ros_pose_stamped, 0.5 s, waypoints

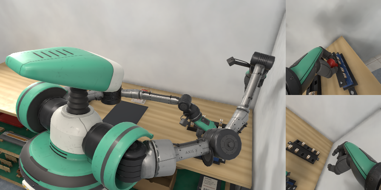R 668 -354 296, 3 -1 -100, 96 28 3, 20, tips 15 23 124, 16 72 125, 6 44 74, -10 40 66, -22 39 60. L 508 -280 74, 6 -5 -100, -28 96 -7, 10, tips 14 -32 123, 21 -58 126, 4 -56 125, -12 -50 122, -28 -53 109. Base. Camera -299 -538 807, 68 52 -52, 62 -79 2
right_pose: {position: {x: 0.6680, y: -0.3538, z: 0.2956}, orientation: {x: 0.602, y: 0.799, z: 0.004, w: 0.016}}
right_gripper: {position: 0.0201}
right_thumb: {thumb_x: 0.0153, thumb_y: 0.0226, thumb_z: 0.1240}
right_index: {index_x: 0.0156, index_y: 0.0718, index_z: 0.1248}
right_middle: {middle_x: 0.0061, middle_y: 0.0436, middle_z: 0.0737}
right_ring: {ring_x: -0.0101, ring_y: 0.0402, ring_z: 0.0661}
right_little: {little_x: -0.0216, little_y: 0.0388, little_z: 0.0595}
left_pose: {position: {x: 0.5079, y: -0.2798, z: 0.0735}, orientation: {x: -0.145, y: 0.989, z: -0.031, w: 0.025}}
left_gripper: {position: 0.0102}
left_thumb: {thumb_x: 0.0144, thumb_y: -0.0317, thumb_z: 0.1232}
left_index: {index_x: 0.0211, index_y: -0.0582, index_z: 0.1260}
left_middle: {middle_x: 0.0041, middle_y: -0.0555, middle_z: 0.1254}
left_ring: {ring_x: -0.0124, ring_y: -0.0503, ring_z: 0.1219}
left_little: {little_x: -0.0281, little_y: -0.0527, little_z: 0.1094}
base: {forward: 0.0000, left: 0.0000, turn_left: 0.000}

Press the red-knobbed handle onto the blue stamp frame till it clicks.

right_pose: {position: {x: 0.6708, y: -0.3557, z: 0.2936}, orientation: {x: 0.602, y: 0.799, z: 0.004, w: 0.014}}
right_gripper: {position: 0.0199}
right_thumb: {thumb_x: 0.0155, thumb_y: 0.0228, thumb_z: 0.1240}
right_index: {index_x: 0.0156, index_y: 0.0715, index_z: 0.1248}
right_middle: {middle_x: 0.0059, middle_y: 0.0440, middle_z: 0.0738}
right_ring: {ring_x: -0.0102, ring_y: 0.0402, ring_z: 0.0654}
right_little: {little_x: -0.0211, little_y: 0.0393, little_z: 0.0592}
left_pose: {position: {x: 0.5092, y: -0.2806, z: 0.0741}, orientation: {x: -0.144, y: 0.989, z: -0.030, w: 0.024}}
left_gripper: {position: 0.0000}
left_thumb: {thumb_x: 0.0155, thumb_y: -0.0403, thumb_z: 0.1218}
left_index: {index_x: 0.0211, index_y: -0.0501, index_z: 0.1230}
left_middle: {middle_x: 0.0045, middle_y: -0.0537, middle_z: 0.1247}
left_ring: {ring_x: -0.0124, ring_y: -0.0505, ring_z: 0.1218}
left_little: {little_x: -0.0279, little_y: -0.0531, little_z: 0.1094}
